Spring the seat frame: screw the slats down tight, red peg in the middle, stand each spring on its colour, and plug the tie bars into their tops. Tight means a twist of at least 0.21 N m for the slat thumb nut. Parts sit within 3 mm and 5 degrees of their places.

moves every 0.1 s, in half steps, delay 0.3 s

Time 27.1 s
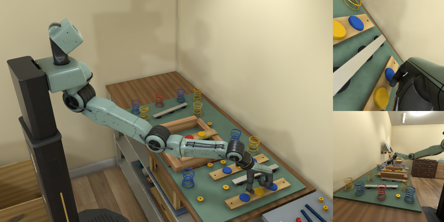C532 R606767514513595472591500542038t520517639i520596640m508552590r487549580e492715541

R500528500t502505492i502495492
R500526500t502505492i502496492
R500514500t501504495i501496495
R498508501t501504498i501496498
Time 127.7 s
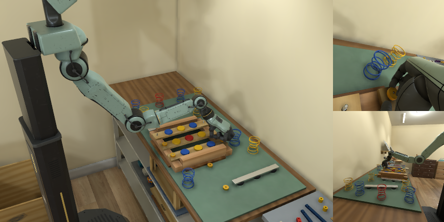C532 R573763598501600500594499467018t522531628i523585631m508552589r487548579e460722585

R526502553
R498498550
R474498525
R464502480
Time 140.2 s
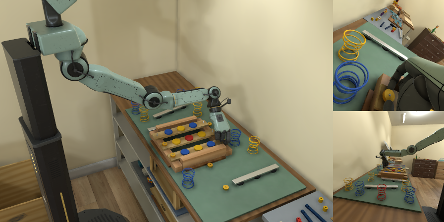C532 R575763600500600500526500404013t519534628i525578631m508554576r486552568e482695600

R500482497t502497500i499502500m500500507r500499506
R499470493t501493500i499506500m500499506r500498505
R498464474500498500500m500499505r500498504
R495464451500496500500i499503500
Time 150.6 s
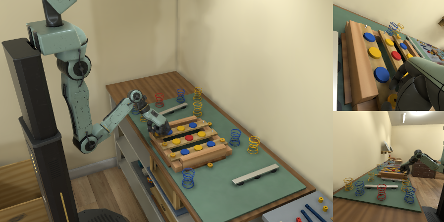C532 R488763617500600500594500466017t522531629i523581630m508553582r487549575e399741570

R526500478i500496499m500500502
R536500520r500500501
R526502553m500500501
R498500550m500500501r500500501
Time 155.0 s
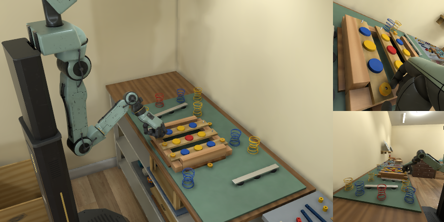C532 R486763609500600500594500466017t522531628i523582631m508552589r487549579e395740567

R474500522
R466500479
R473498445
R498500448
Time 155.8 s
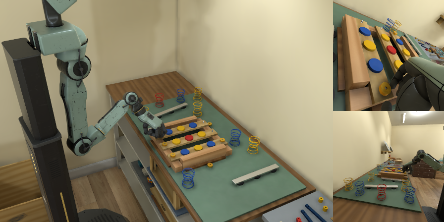C532 R486763609500600500594500466017t522531629i523581631m508552589r487549579e395740567

R474500522
R464500480
R474498447
R500500447i500497499
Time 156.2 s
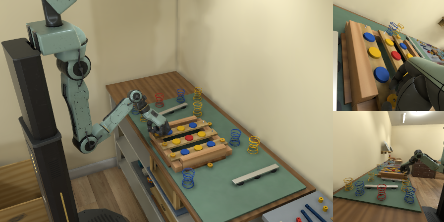C532 R488763617500600500594500466017t522531629i523581631m508552589r487549579e399741570

R524500476i500496499
R534500521
R527502555
R500500548
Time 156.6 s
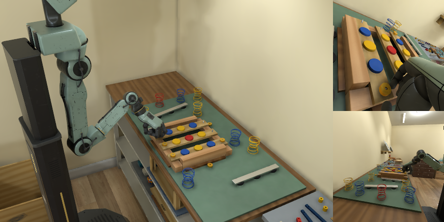C532 R486763609500600500594500466017t522531628i523582631m508552589r487549579e395740567

R473500521
R463500478
R470498448
R481500456i500497499
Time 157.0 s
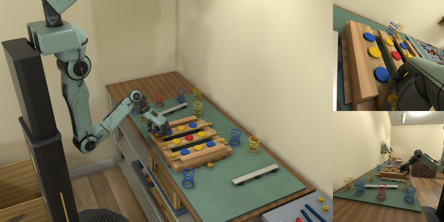C532 R488763617500600500594500466017t522531629i523581630m508552589r487549579e399741570

R491500485i501495498
hold
Ri500499500
Ri500500501
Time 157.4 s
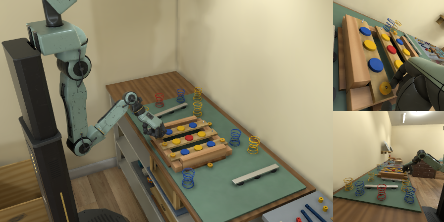C532 R483763610500600500594500466017t522531628i523582631m508552589r487549579e393740565

hold
R509500495
R530500490
R539500505
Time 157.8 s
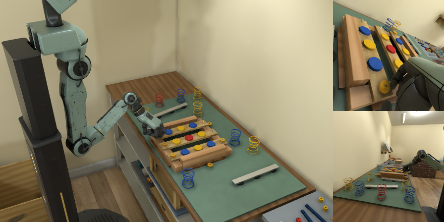C532 R483763610500600500594500466016t522532628i523581631m508552589r487549579e393740565

R533500540
R510500553
R486500541
R470502503t502501500
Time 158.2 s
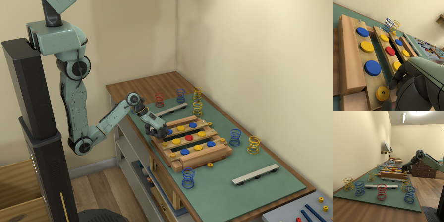C532 R489763610499600500594501466017t520530629i523581631m508552589r487549579e398741569

R467500460t501500500
R484498444i500500499
R513500457
R532500498t499500500i500498499
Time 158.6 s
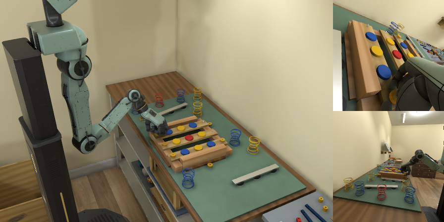C532 R486763616500600500594500466017t523531629i523584632m508552589r487549579e396740567

R534502544
R514502555
R485500537t503502499
R467500500
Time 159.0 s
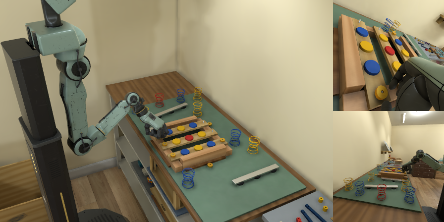C532 R489763610499600500594501466017t521530629i523581630m508552589r487549579e398741569

R465498459
R486498445
R513500462
R532500498
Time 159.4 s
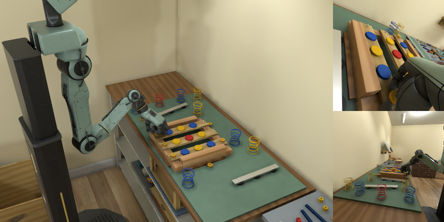C532 R486763615500600500594500466018t523531629i523584631m508552589r487549579e396740567

R535502541
R514502555
R485500539
R467500500t500501500
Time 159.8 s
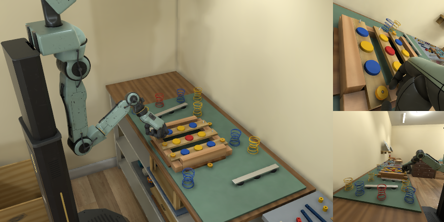C532 R489763610499600500594501466018t521530629i523581630m508552589r487549579e398741569

R467498457
R486498445
R514500459
R532500498
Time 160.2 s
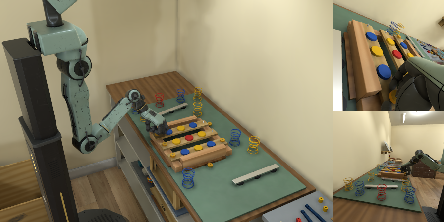C532 R486763615500600500594500466018t523531629i523584631m508552589r487549579e396740567

R535502541
R514502555
R485500539
R467500500
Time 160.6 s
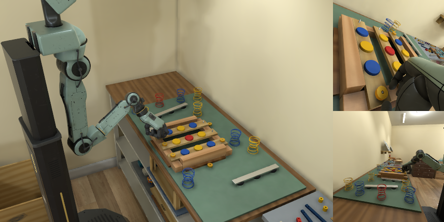C532 R489763610499600500594501466017t521530629i523581630m508552589r487549579e398741569

R467498457
R486498445i500499500
R512500460i500495499
R533500497
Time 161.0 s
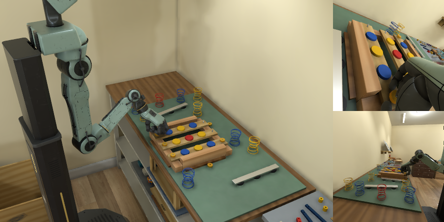C532 R486763615500600500594500466018t522531629i523585631m508552589r487549579e396740567

R535502541i500499500
R513502556i500501500
R485500539i500501500
R467500500
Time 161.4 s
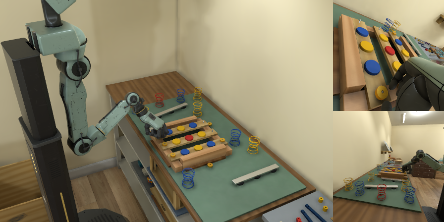C532 R489763610499600500594501466018t521529629i523581631m508552589r487549579e398741569

R465498459
R486498445
R514500459i500495498
R533500497i500497499
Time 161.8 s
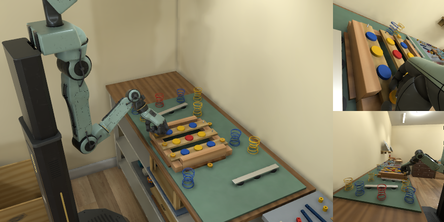C532 R486763615500600500594500466018t522531629i523585632m508552589r487549579e396740567

R535500541i500499500
R513500556
R485500539
R467502500
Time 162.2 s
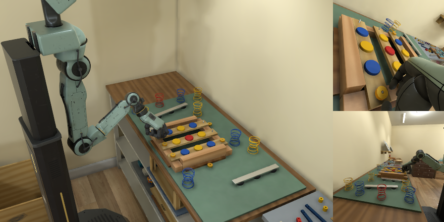C532 R489763610499600500594501466018t521530629i523581630m508552589r487549579e398741569

R467500457
R486500445
R514500459
R532500498i500498499
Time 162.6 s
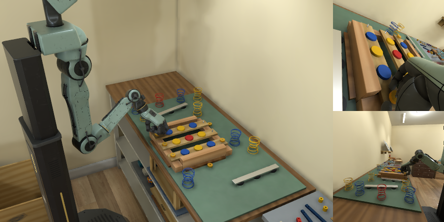C532 R486763615500600500594500466018t522531629i523585632m508552589r487549579e396740567

R535500541
R514500555
R485500539
R466500501
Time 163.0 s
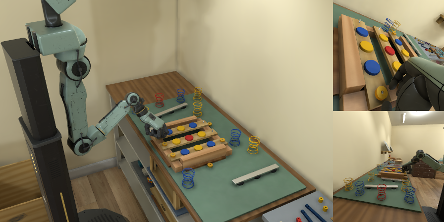C532 R489763610499600500594501466018t521530629i523581630m508552589r487549579e398741569

R465498459
R486500443i500499500
R514502459i500495499
R532500498
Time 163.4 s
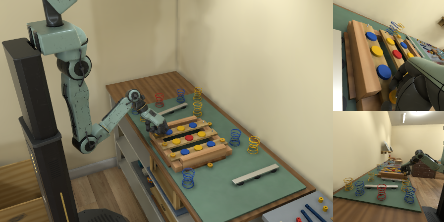C532 R486763615500600500594500466018t522531629i523585631m508552589r487549579e396740567

R535500541
R514500555
R485500539
R466500501
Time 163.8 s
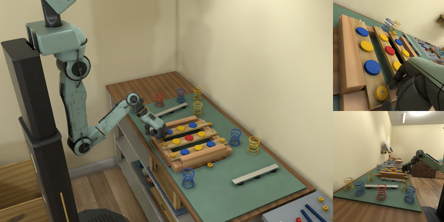C532 R489763610499600500594501466018t520530629i523581630m508552589r487549579e398741569

R465500459
R487500444
R513500457
R530500497
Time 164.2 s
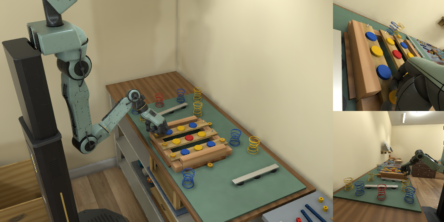C532 R486763616500600500594500467018t522531629i523584632m508552589r487549579e396740567

R535502541
R514500555
R485498539
R466500501
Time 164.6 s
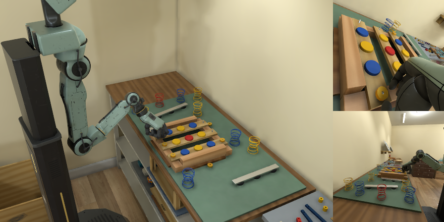C532 R489763610499600500594501466018t521529629i523581630m508552589r487549579e398741569

R465500459
R486500455500492500500
R509502483500478500500
R521498511500468500500i500496499
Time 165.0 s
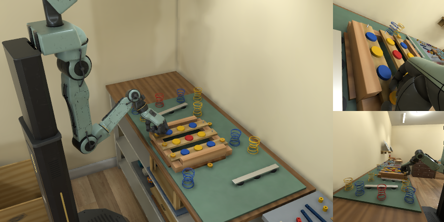C532 R486763616501600500594500467018t522531629i523584631m508552589r487549579e397740567

R515498513500466500500i500498499
R506500505500466500500i500500499
R499500498502466499500i500501500
R499498498502466499500
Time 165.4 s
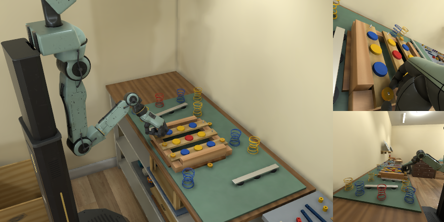C532 R487763613500600500599500484016t522531629i523581630m508552589r487549579e394740566

R500500500500466500500
R502502499500474500500
R502500499502488499500
R500498500
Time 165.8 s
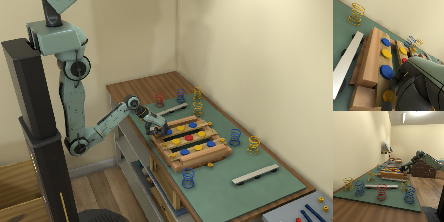C532 R488763613500600500599500511016t522531629i523581630m508552589r487549579e390740565

hold
hold
R501502502500486500500
R501502502500470500500
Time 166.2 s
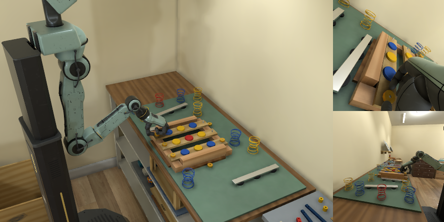C532 R488763613500600500598500519016t522531629i523582630m508552589r487549579e389740565

R500502500500464500500
R500500500500464500500
R500500500500466500500
R500500500500468500500
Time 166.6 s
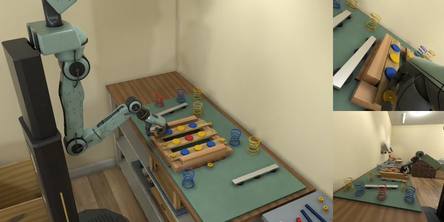C532 R488763613500600500594500534016t522531629i523582630m508552589r487549579e389740566

R500500500500480500500
hold
hold
hold
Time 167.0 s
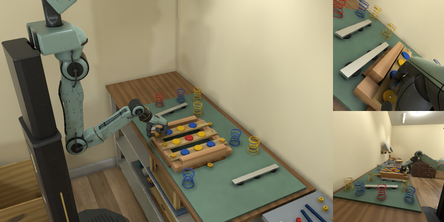C532 R488763613501600500583499556016t522531629i523582630m508552589r487549579e390740568

hold
hold
R500502500
hold
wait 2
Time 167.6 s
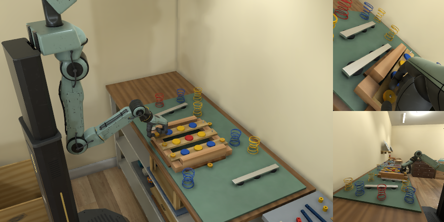C532 R488763613500600500582500557016t522531629i523582630m508552589r487549579e390740568

R499500498t500504500i500497500
Rt500505500i500495500
hold
R500500500500502500500t500498500i500495500
R500500500500516500500t500501499i500497499
R500500500500530500500t501508496i502492496m500500497r500500497
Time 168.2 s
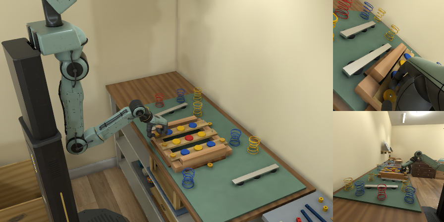C532 R488763613500600500582500557012t522534629i523578630m508552589r487549579e390740568

R499500498500536500500t502516493i503487493m500500496
R499498498500538500500t502516493i503485492r500500496
R499498498500538500500t502517493i502484492m500500496r500500497
R499498498500538500500t504516493m500500496r500500497
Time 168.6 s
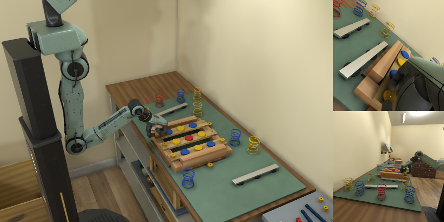C532 R488764613500600500590500543010t522535628i524576630m508552588r487549578e389740567

R499498498500538500500t505516493m500500496r500500497
R499498498500536500500i503484493m500500496r500501497
R499498498500536500500
R499498498500538500500m500500496r500501497
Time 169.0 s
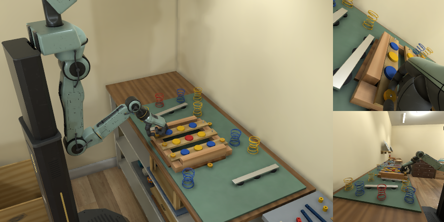C532 R488764613500600500599500515009t519536628i524576630m508552582r487549574e390740565

R499500498500538500500
R499500498498538501500t506516493i502484492m500501497r500501497
R499500498498538501500
R499500498500540500500
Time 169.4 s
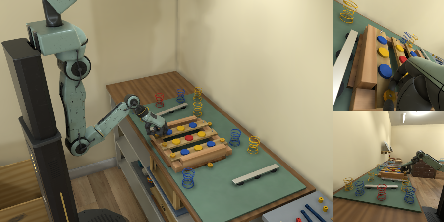C532 R488763613500600500599500488008t519537628i524576630m508552578r487550570e393740566

R498500497501540502500
R498500497500538503500
R498500497498538501500
R498500497498538501500
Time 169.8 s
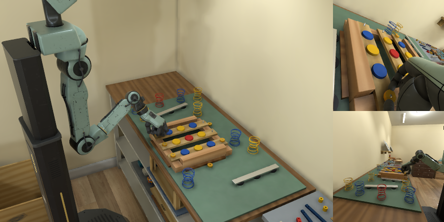C532 R488763613501600500592499460009t519536628i523576631m508553576r487551568e399741570

R496500498500524503500t508517492m500501500r500501499
hold
hold
R499498498500500500500
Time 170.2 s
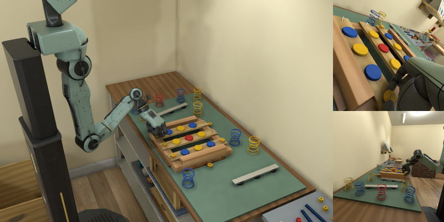C532 R488763613501600500578499438010t517536628i523576631m508553576r487551568e404741574

Rt510517492
hold
hold
R500500500500500500500
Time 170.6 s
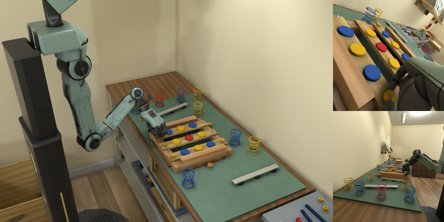C532 R488763613501600500578499438010t518536628i523576631m508554576r487552567e404741574

hold
hold
hold
Rt509516493i503485492
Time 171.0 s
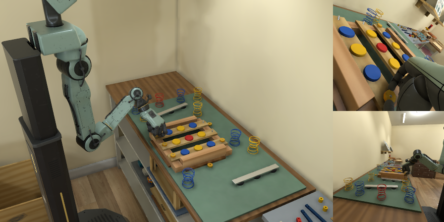C532 R488763613501600500579499439010t519536628i523576631m508554576r487552567e404741574

R499500498501506502500t504508497i501492496
R498502497500508503500t500499500i500499500
Ri500501500
Rt500499500
Rt500499500i499502500
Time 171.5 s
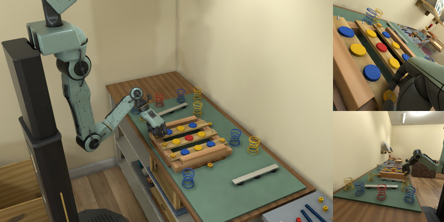C532 R488763613501600500578500437011t518536628i524576631m508554576r487552567e404741574

R500500500500502500500t500498500i499502500
Rt500495500i499505499
Rt500495500i499504500
Rt501498500m500499504r500499504
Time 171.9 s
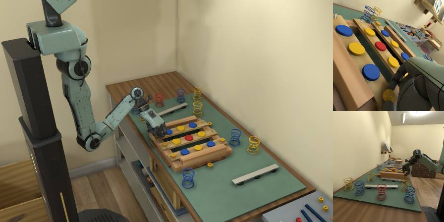C532 R487763613500600500577500436013t518534628i523579631m508554576r487552567e404741575

R500498500t503499500i500502500m500498508r500497507
R505486496500498500500t503496500i500504499m500498509r500497509
R513474490500494500500t502494500i499506499m500499508r500498508
R532466476500484500500m500500506
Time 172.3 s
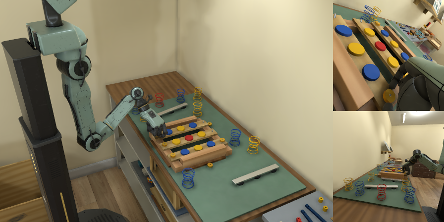C532 R487763613500600500577500436019t519530628i523583631m508553580r487550571e405741575

R552466462500476500500r500500503
R564470453500470500500
R571474448500466500500t501500500r500500501
R574476445499466498500m500500501
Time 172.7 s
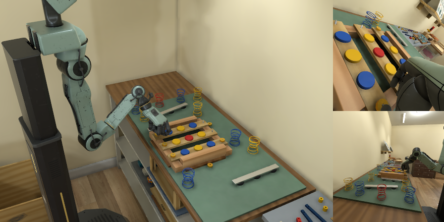C532 R494757608500600500583500445027t521524628i522589630m508552589r487548579e406741576

R576476444500466497500
R573476444500464497500
R573476444499464498500
R574476445499466498500
